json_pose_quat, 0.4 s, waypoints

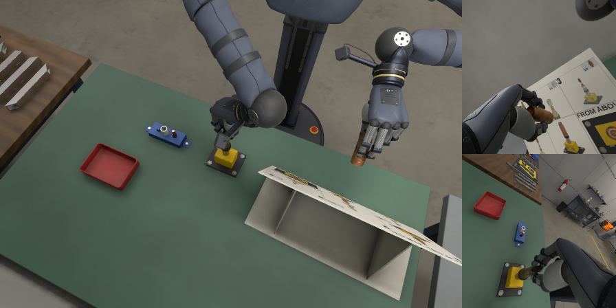R 534 -95 164, -1 0 -100, -46 -89 0, 6, tips 15 33 124, 24 56 126, 7 53 126, -10 40 66, -22 39 60. L 519 219 244, 47 6 -88, -87 -12 -47, 20, tips 14 -27 124, 24 -63 125, 6 -61 125, -10 -43 56, -22 -42 51. Camera 909 50 830, -43 -15 -89, -33 94 0
{"right": {"position": [0.534, -0.095, 0.164], "rotation": [0.001, -0.971, 0.239, 0.003], "gripper": 0.006, "thumb": [0.015, 0.033, 0.124], "index": [0.024, 0.056, 0.126], "middle": [0.007, 0.053, 0.126], "ring": [-0.010, 0.040, 0.066], "little": [-0.022, 0.039, 0.060]}, "left": {"position": [0.519, 0.219, 0.244], "rotation": [0.182, -0.730, 0.638, -0.162], "gripper": 0.020, "thumb": [0.014, -0.027, 0.124], "index": [0.024, -0.063, 0.125], "middle": [0.006, -0.061, 0.125], "ring": [-0.010, -0.043, 0.056], "little": [-0.022, -0.042, 0.051]}}

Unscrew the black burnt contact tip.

{"right": {"position": [0.534, -0.095, 0.163], "rotation": [0.001, -0.994, 0.109, 0.003], "gripper": 0.000, "thumb": [0.016, 0.045, 0.121], "index": [0.022, 0.051, 0.123], "middle": [0.006, 0.051, 0.123], "ring": [-0.010, 0.040, 0.062], "little": [-0.020, 0.039, 0.056]}, "left": {"rotation": [0.177, -0.729, 0.642, -0.158], "gripper": 0.005, "thumb": [0.016, -0.045, 0.119], "index": [0.022, -0.053, 0.122], "middle": [0.006, -0.053, 0.121], "ring": [-0.010, -0.042, 0.056], "little": [-0.021, -0.041, 0.052]}}
